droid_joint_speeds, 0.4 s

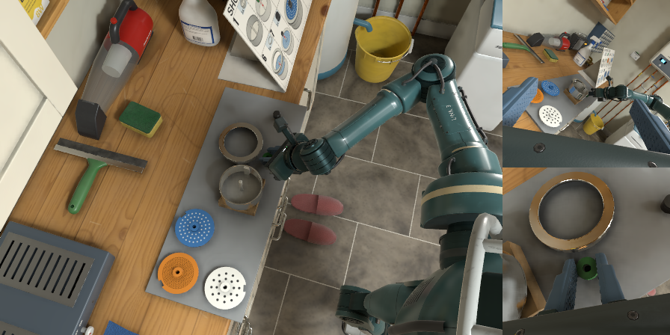R joints 34 76 -51 127 -148 76 82, 443 -379 28, 56 -29 -78, -46 -89 0, 23. L joints 26 31 16 117 -75 81 -5, 430 201 297, 35 -94 -7, -84 -34 42, 110. Torso joints 421. Base. Camera 354 106 1064, 11 -39 -91, -98 -19 -4

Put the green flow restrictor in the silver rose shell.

[0.06, 0.02, 0.04, 0.05, 0.06, 0.07, -0.05, 1.00, 0.00, 0.00, 0.00, 0.00, 0.00, 0.00, 0.00, 0.00, 0.000, 0.000, 0.000, 0.000]
